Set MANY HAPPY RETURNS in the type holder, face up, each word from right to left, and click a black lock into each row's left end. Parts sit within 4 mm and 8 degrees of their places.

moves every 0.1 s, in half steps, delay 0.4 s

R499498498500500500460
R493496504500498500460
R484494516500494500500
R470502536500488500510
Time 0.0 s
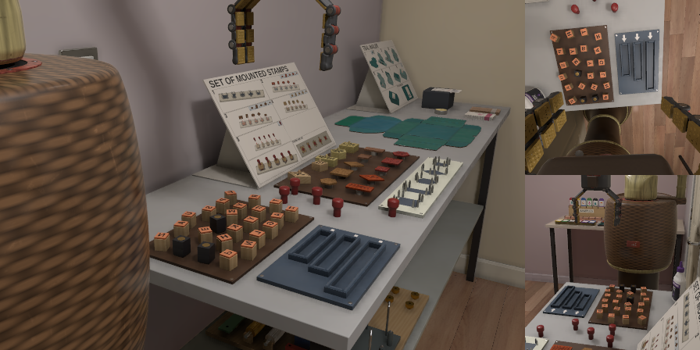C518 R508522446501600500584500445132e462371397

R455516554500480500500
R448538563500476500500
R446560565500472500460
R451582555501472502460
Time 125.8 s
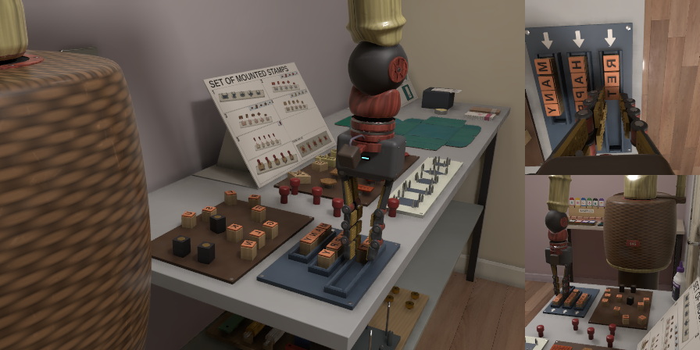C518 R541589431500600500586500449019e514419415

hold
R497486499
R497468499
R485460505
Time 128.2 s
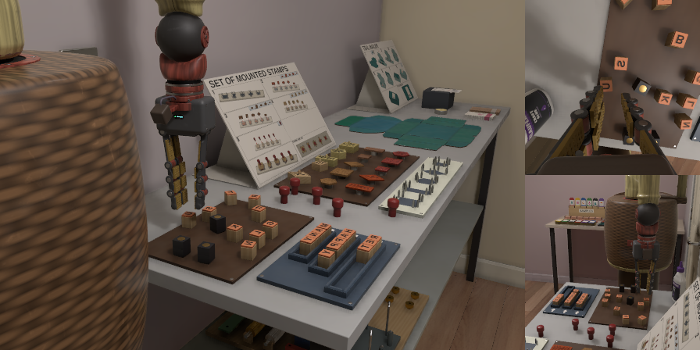C518 R467581464501600500596499471026e461408449

hold
R499510498500498500500
R499522498
R499528498
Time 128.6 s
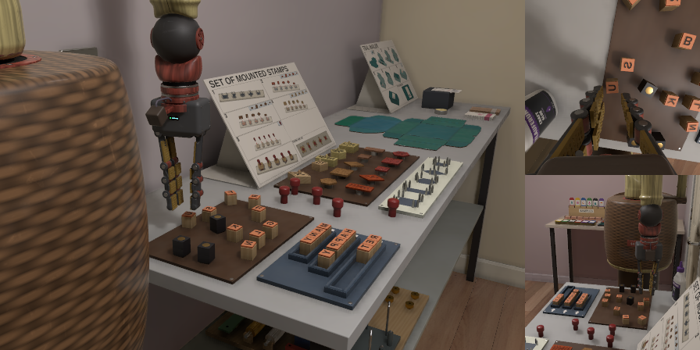C518 R466582465501600501596500471026e460409450

R500524500500500500485
R501518497
R501510496
R501502497502500499500
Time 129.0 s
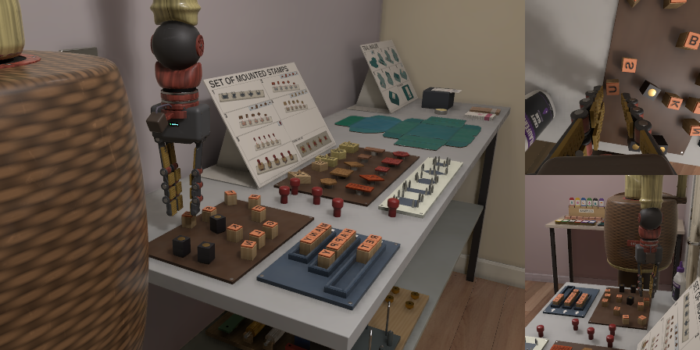C518 R465586465500600500596500472026e460411451

hold
hold
R499498496
hold
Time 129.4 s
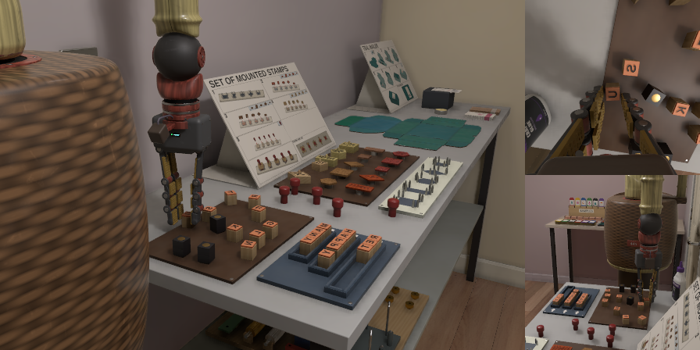C518 R466589465500600500596500472026e461416453

hold
hold
hold
R501498496
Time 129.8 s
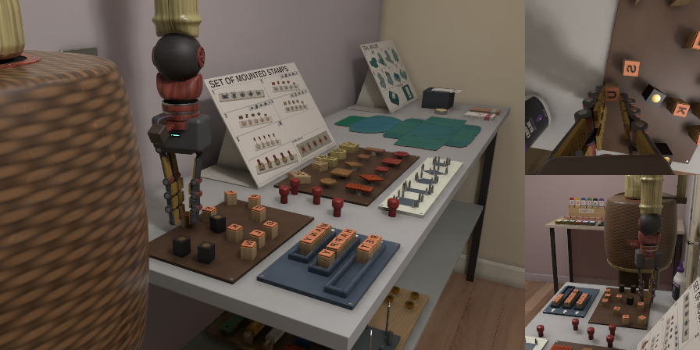C518 R466589465500600501596500472020e461416453

R502498493
hold
hold
R501498496
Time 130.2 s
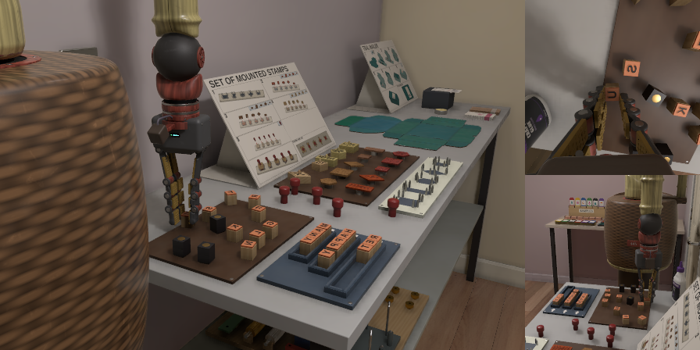C518 R465589465500600501596500472019e461416453

hold
hold
R501488497
R501476497
R501460497
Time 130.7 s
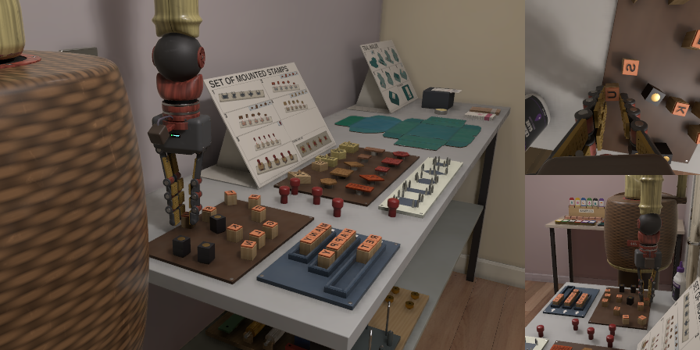C518 R466589465500600501596500472019e461416452

R502452495
R524458483500502500500
R555470468500504500500
R584482450499508503500
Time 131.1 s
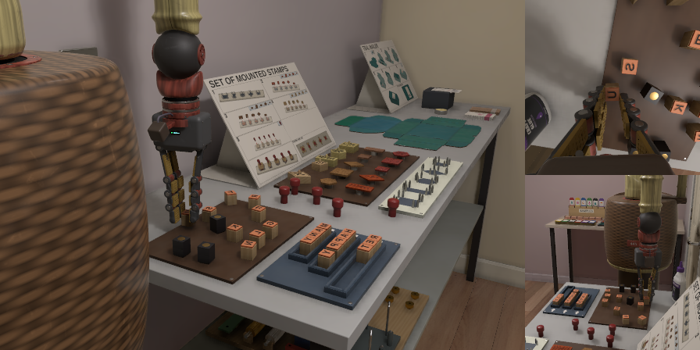C518 R466587465500600501596500472019e461414451

R603488443501510502500
R608492439501512502500
R610492439500512500500
R610494439500512500500
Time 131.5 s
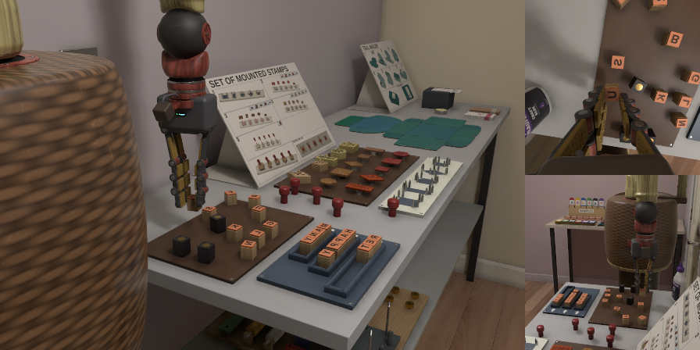C518 R471580462501600501596499471019e464407447

R609496437499512498500
R609500437499512498500
R609502437499512498500
R610504439500512500500
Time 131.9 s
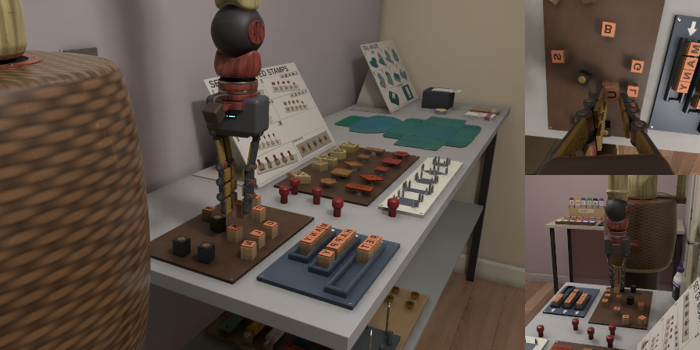C518 R493578450500600501593500463019e483405435

R609504441499512498500
R592510449499508498500
R569516461499506498500
R537522479
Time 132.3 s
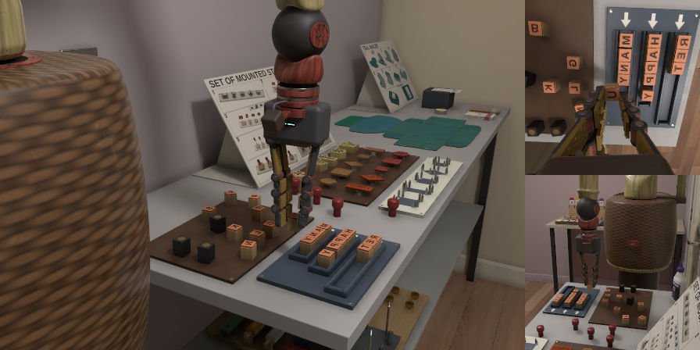C518 R513578438500600500590500456019e499407421

R511526494
R498518501
hold
hold
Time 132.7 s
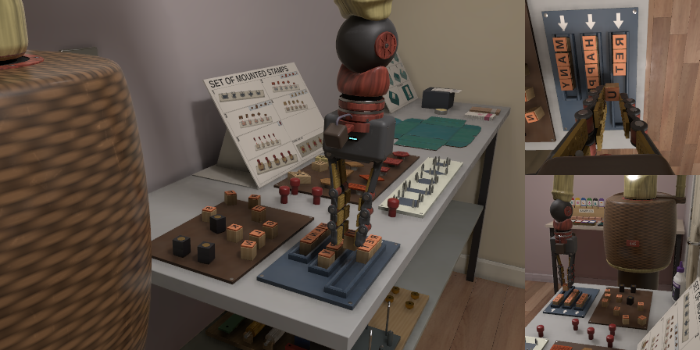C518 R536581426499600501586501449019e510411410

hold
hold
hold
R496498501
